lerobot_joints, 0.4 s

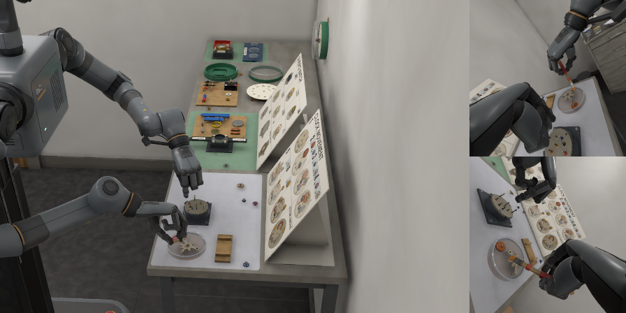R joints -8 54 -39 128 -21 -50 42, 479 -209 94, 42 -27 -87, 86 43 28, 8, tips 17 34 123, 25 59 124, 6 58 124, -13 42 57. L joints 24 41 -51 118 41 -46 4, 493 -17 100, 12 -20 -97, -48 84 -23, 0, tips 23 -44 81, 24 -47 124, 6 -44 75, -13 -40 67. Torso joints 762. Base. Camera 684 -1330 1092, -3 84 -55, 100 5 1
{"right_j1.pos": -8.3, "right_j2.pos": 53.7, "right_j3.pos": -38.9, "right_j4.pos": 127.8, "right_j5.pos": -21.3, "right_j6.pos": -50.0, "right_j7.pos": 42.1, "right_grip.pos": 9, "right_thumb_x.pos": 17.2, "right_thumb_y.pos": 33.8, "right_thumb_z.pos": 123.1, "right_index_x.pos": 24.6, "right_index_y.pos": 58.8, "right_index_z.pos": 124.1, "right_middle_x.pos": 5.6, "right_middle_y.pos": 58.4, "right_middle_z.pos": 123.8, "right_ring_x.pos": -13.5, "right_ring_y.pos": 42.0, "right_ring_z.pos": 56.7, "left_j1.pos": 23.9, "left_j2.pos": 41.0, "left_j3.pos": -50.6, "left_j4.pos": 118.2, "left_j5.pos": 40.8, "left_j6.pos": -46.0, "left_j7.pos": 4.3, "left_grip.pos": 0, "left_thumb_x.pos": 23.2, "left_thumb_y.pos": -44.1, "left_thumb_z.pos": 80.8, "left_index_x.pos": 23.5, "left_index_y.pos": -47.4, "left_index_z.pos": 123.9, "left_middle_x.pos": 5.6, "left_middle_y.pos": -43.8, "left_middle_z.pos": 74.8, "left_ring_x.pos": -13.1, "left_ring_y.pos": -40.0, "left_ring_z.pos": 66.8, "t1.pos": 762.1, "forward.pos": 0.0, "left.pos": 0.0, "turn_left.pos": 0.0}

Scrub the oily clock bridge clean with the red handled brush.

{"right_j1.pos": -8.2, "right_j2.pos": 53.2, "right_j3.pos": -40.2, "right_j4.pos": 123.9, "right_j5.pos": -21.4, "right_j6.pos": -45.6, "right_j7.pos": 41.3, "right_grip.pos": 0, "right_thumb_x.pos": 20.5, "right_thumb_y.pos": 57.8, "right_thumb_z.pos": 114.0, "right_index_x.pos": 23.6, "right_index_y.pos": 46.2, "right_index_z.pos": 119.3, "right_middle_x.pos": 5.6, "right_middle_y.pos": 48.2, "right_middle_z.pos": 118.6, "right_ring_x.pos": -13.3, "right_ring_y.pos": 41.3, "right_ring_z.pos": 57.5, "left_j1.pos": 23.9, "left_j2.pos": 41.0, "left_j3.pos": -50.6, "left_j4.pos": 118.3, "left_j5.pos": 40.8, "left_j6.pos": -46.0, "left_j7.pos": 4.3, "left_grip.pos": 0, "left_thumb_x.pos": 23.2, "left_thumb_y.pos": -44.3, "left_thumb_z.pos": 80.9, "left_index_x.pos": 23.5, "left_index_y.pos": -47.7, "left_index_z.pos": 123.5, "left_middle_x.pos": 5.6, "left_middle_y.pos": -43.8, "left_middle_z.pos": 74.6, "left_ring_x.pos": -12.9, "left_ring_y.pos": -40.0, "left_ring_z.pos": 67.5, "t1.pos": 762.1, "forward.pos": 0.1, "left.pos": 0.0, "turn_left.pos": 0.0}
